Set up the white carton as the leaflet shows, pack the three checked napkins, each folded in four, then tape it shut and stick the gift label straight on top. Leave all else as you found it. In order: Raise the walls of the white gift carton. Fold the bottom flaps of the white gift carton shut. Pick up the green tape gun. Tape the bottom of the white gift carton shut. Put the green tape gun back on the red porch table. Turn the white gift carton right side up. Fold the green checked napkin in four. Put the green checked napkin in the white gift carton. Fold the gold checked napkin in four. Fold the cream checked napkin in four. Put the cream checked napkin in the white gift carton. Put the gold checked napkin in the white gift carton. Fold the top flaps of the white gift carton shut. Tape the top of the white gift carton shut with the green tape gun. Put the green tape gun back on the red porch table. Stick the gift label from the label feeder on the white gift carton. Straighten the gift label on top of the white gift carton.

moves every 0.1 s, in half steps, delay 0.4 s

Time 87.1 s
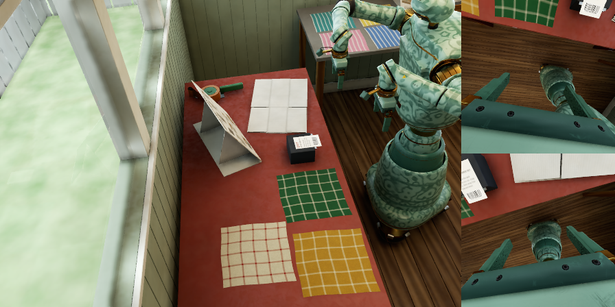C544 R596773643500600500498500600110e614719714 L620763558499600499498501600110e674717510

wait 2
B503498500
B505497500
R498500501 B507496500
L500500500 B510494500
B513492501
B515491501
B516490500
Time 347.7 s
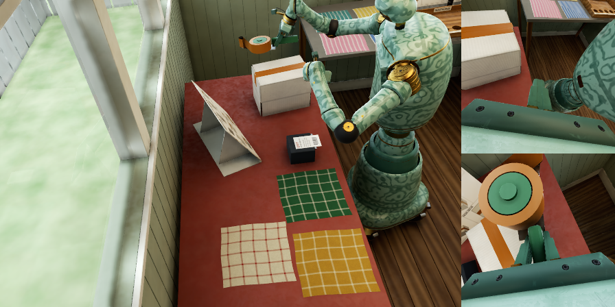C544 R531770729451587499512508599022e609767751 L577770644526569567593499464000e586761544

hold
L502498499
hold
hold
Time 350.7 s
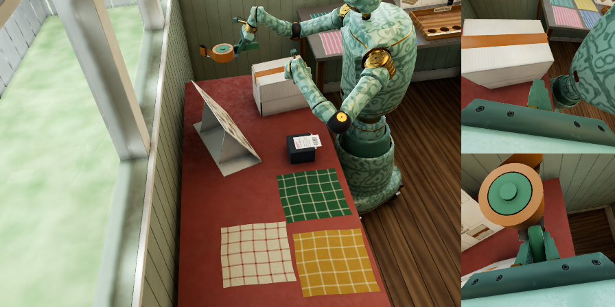C544 R481775731446584494489500599022e562771763 L552770654516569571598499479000e581761558

B512488511
B510491509
B507493506
B504496504
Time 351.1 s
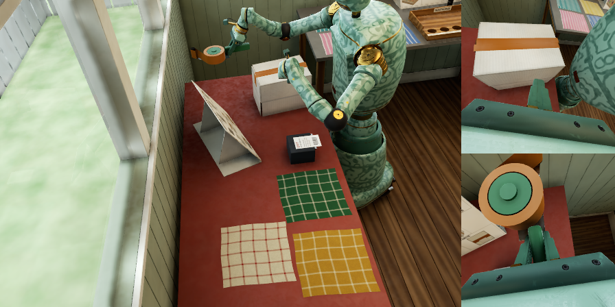C544 R470775730447584491484500599022e549771766 L545770657512568572599499484000e578761563

hold
hold
hold
hold
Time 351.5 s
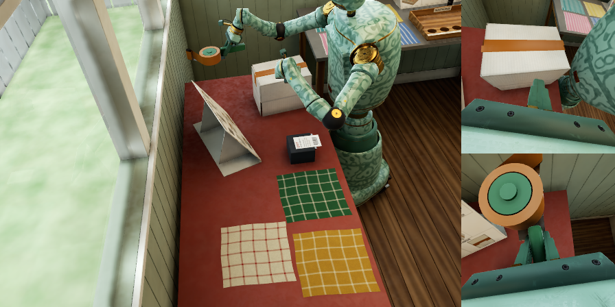C544 R465775729447584490482500598022e542771768 L542770658510568572599499487000e577761565

R497526497
R493556494
R490566493
R489564495
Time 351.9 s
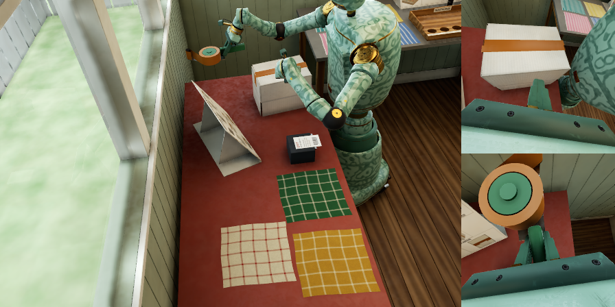C544 R465775729447584490481500598022e541771768 L542770658510568572599499487000e577761565

R491566495
R491566493
R490564493
R491564493
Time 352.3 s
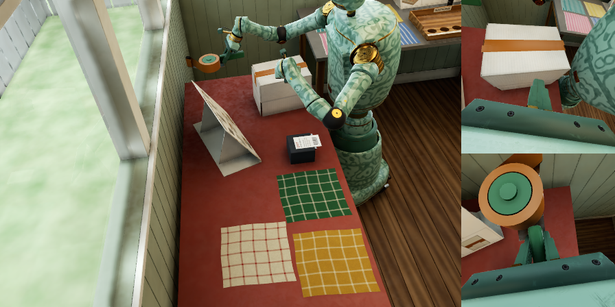C544 R463787727447584490481500598022e543776767 L542770658510568572599499487000e577761565

R493566494
R495568495
R497568495
R498568493
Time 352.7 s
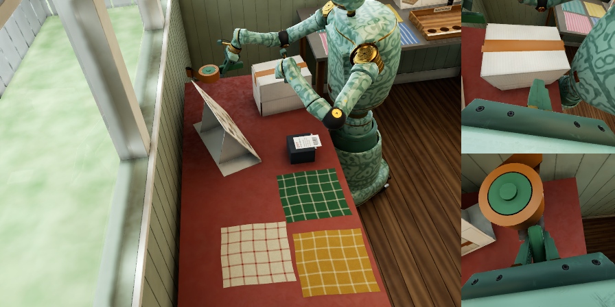C544 R460802726447584490481500598022e546782766 L542770658510568572599499487000e577761565

R498568493
R498562493
R501536498
R502508501
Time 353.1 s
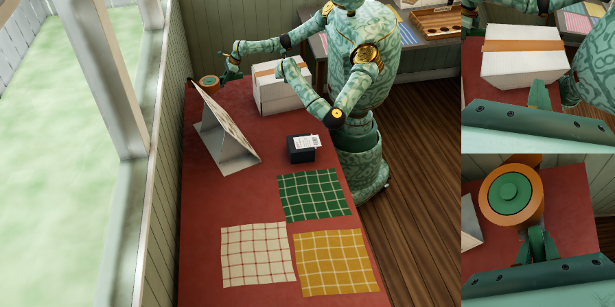C544 R459818725447584490481500598022e549786765 L542770658510569572599499487000e577761565

hold
hold
hold
R500500500499502502500
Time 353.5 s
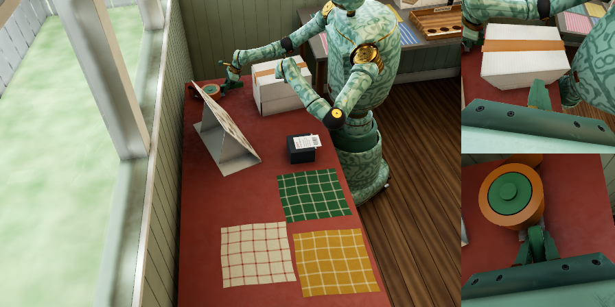C544 R458830724447584490481500598022e551790762 L542770658510568572599499487000e577761565

R500504500
R501504498
R502504499499500504500
R502504499
R500504500
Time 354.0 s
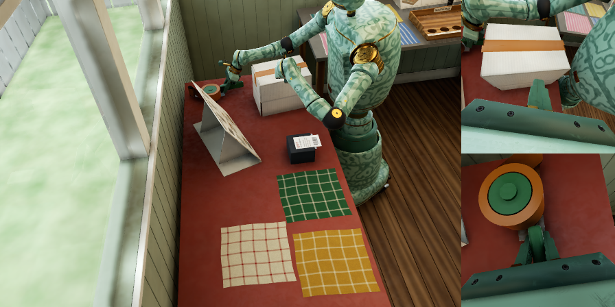C544 R458830724447584490482500598022e551790762 L542770658510568572599499487000e577761565

R501506498
R502506499
R502496501
hold
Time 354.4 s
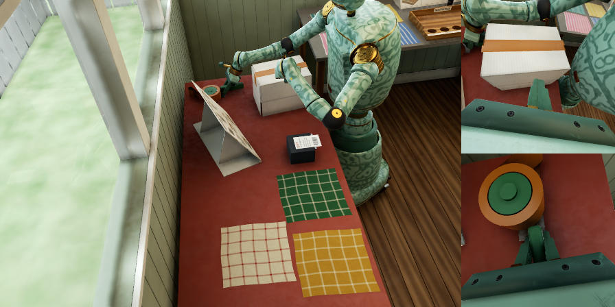C544 R458832724447584490482500598022e552790762 L542770658510568572599499487000e577761565

hold
hold
hold
hold
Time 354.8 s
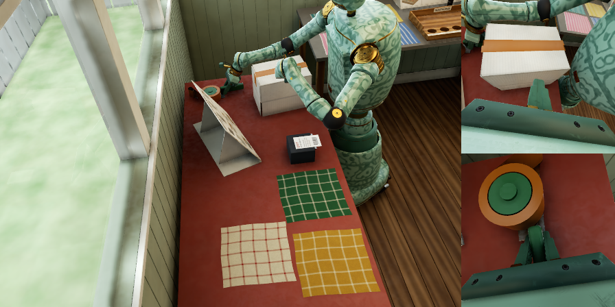C544 R458832724446584490482500598022e552791762 L542770658510568572599499487000e577761565

R500498500500500500510
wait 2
R502500501
hold
R502500501502500501492
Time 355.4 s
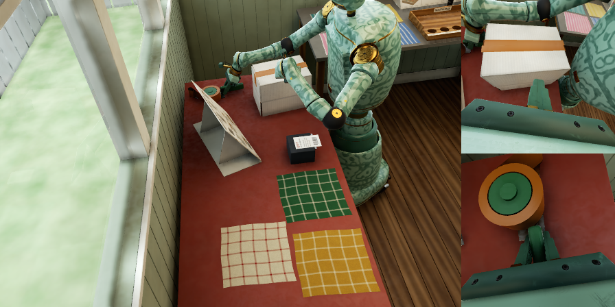C544 R458832724447584490482500598031e551790762 L542770658510568572599499487000e577761565

hold
hold
R500498500500500500524
hold
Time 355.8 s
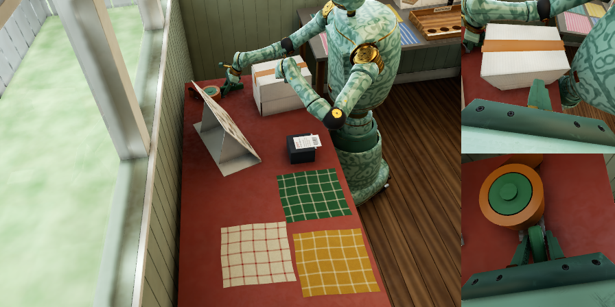C544 R458832724447584491482500598032e551790762 L542770658510568572599499487000e577761565

hold
hold
R502498499
R506484500
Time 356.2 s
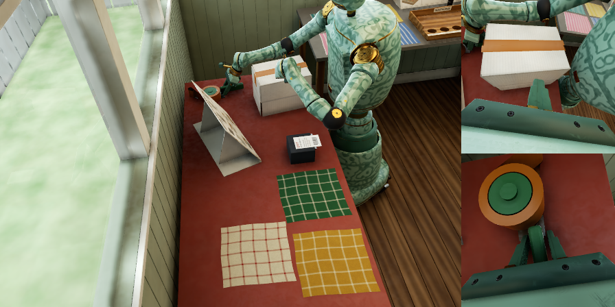C544 R458832724447584491482499598047e551790761 L542770658510568572599499487000e577761565

R512464501500500500504
R516452502
R515452504500500500509
R518452511
R519452520498500499504
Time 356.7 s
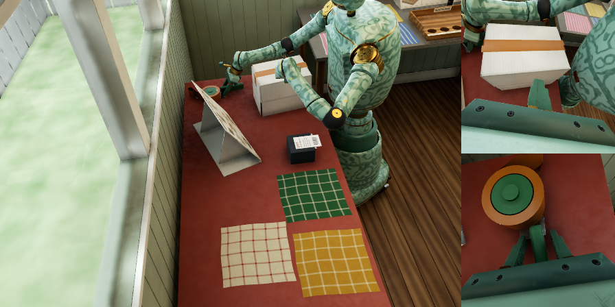C544 R459830723447584491482499598048e552790762 L542770658510568572599499487000e577761565

R519454528
R519454528500500500505
R519452528
R519454528501500498504
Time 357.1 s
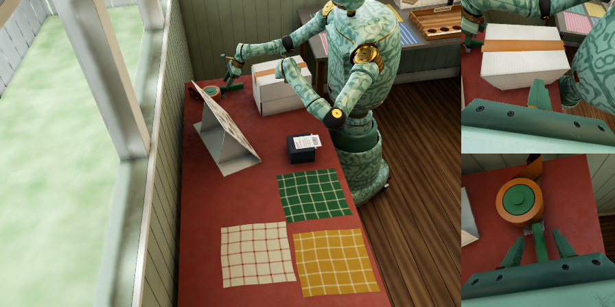C544 R463819725446584491482499598061e552790765 L542770658510568572599499487000e577761565

R519452528
R519454528
R515466521
hold
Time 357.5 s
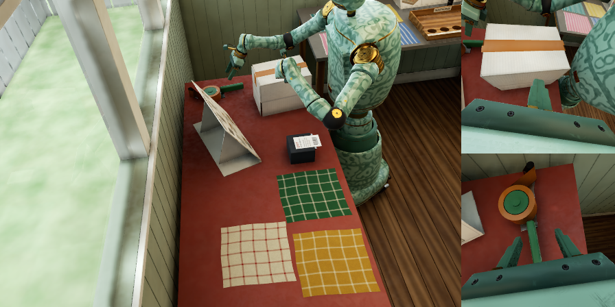C544 R467809731446584491482500598070e554789771 L542770658510568572599499487000e577761565

hold
hold
hold
R500498500499500502500
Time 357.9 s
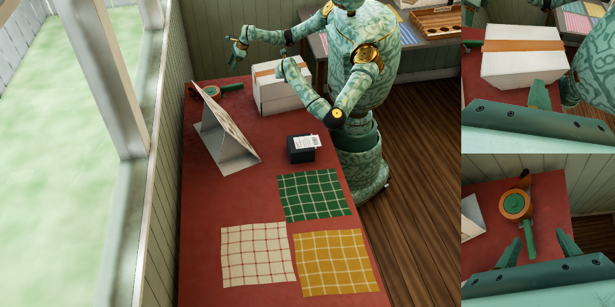C544 R470801736447584491482500598070e554786776 L542770658510568572599499487000e577761565

R498496501497504503500
R493496502495508505500
R487494501492512508500e502498507
R483490501488518513500e505498512
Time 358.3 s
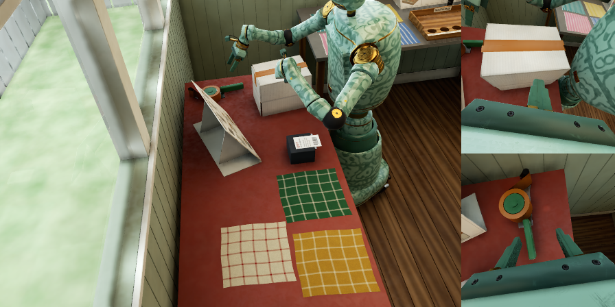C544 R470801736447584491482500598070e554786776 L542770658510568572599499487000e577761565

R478486504484522518500e507502510
R474482505481524522500e512506510
R472476504476524526500e511506512
R470468502472524532500e515506515
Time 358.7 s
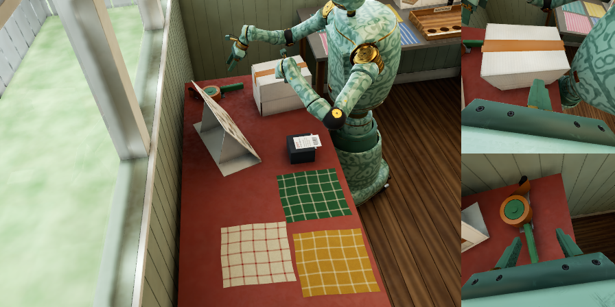C544 R468800737442581491490504599070e554786777 L542770658510568572599499487000e577761565

R468460501469522535500e515506515
R471452500466520538500e516504517
R476446495463514542500e518506518
R480438488462508545500e520506518
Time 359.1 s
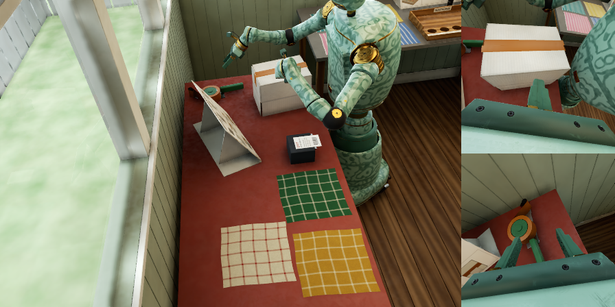C544 R462796737427567491506520598070e556787779 L542770658510568572599499487000e577761565

R487438486461500543500e519504520
R494446486464490538500e520500524
R499458489467484534500e520498526
R505466489468478531500e520496526
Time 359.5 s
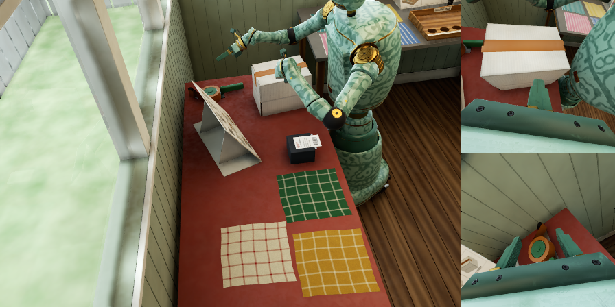C544 R455785737409540487509547588070e560788782 L542770658510568572599499487000e577761565

R515470483471472527500e520494526
R527474479475466524500e520494526
R538482475478460521500e520492526
R549492474481456515500
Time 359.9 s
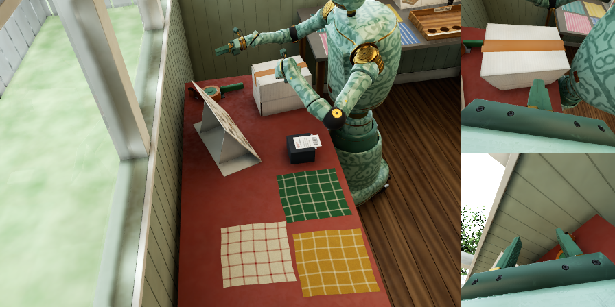C544 R454774734404509473486569572070e563788787 L542770658510568572599499487000e577761565

R559502475485452510500
R567510475487448503500e516490523
R575522478490446497500e517492521
R583532480494444490500e517488521
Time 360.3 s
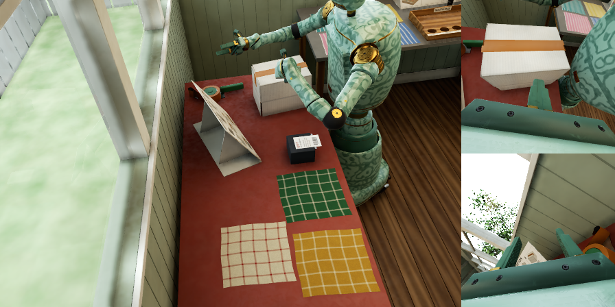C544 R461769728415486449457576550070e568786793 L542770658510568572599499487000e577761565

R586536489498446485500e515486521
R588542496500446479500e513486520
R589544502503448476500e512486518
R587544510505452474500e512486516
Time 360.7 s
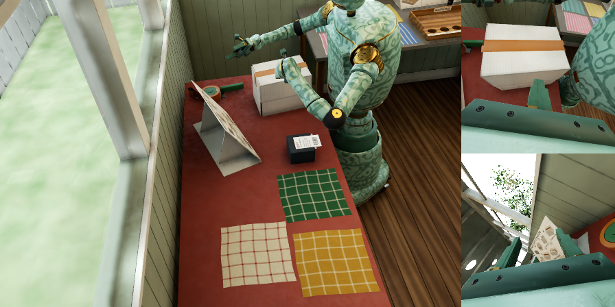C544 R476773723441479422443579522070e572784798 L542770658510568572599499487000e577761565

R582540517506456473500e510488515
R579536520507458469500e509488513
R573534523509462469500e507488510
R563526526508468471500e507490510
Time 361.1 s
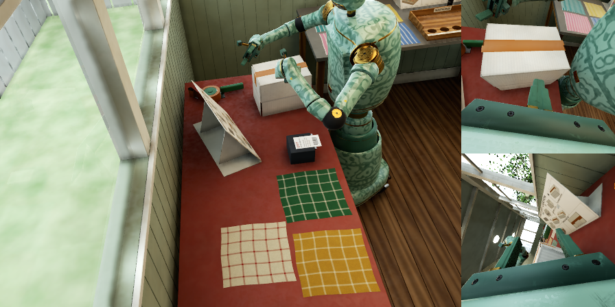C544 R496782722473487405453588501070e576781803 L542770658510568572599499487000e577761565

R557522527508472473500e506492510
R549518524509476476500e504492507
R542514522508480477500e503494505
R532508519505484483500e501496502
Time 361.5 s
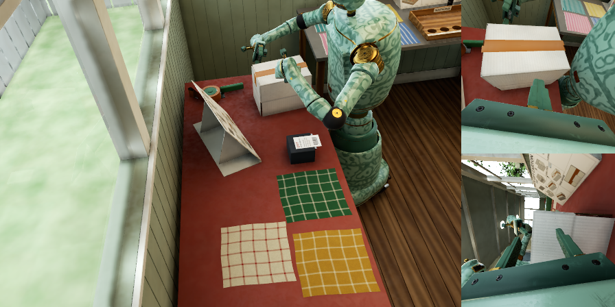C544 R513790727500495400475597495070e579779806 L542770658510568572599499487000e577761565

R523506515504488487500
R514504508502492492500
R507500504501496496500
hold
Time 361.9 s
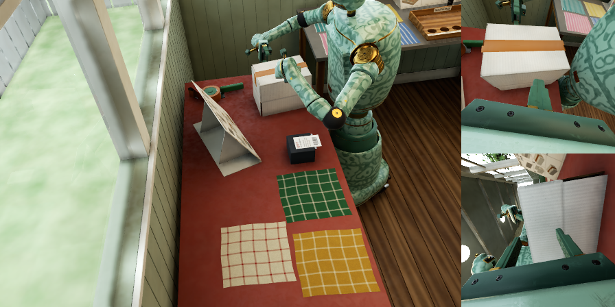C544 R523794732516499401494600499070e580777808 L542770658510568572599499487000e577761565

hold
hold
hold
R503508490 L501528502
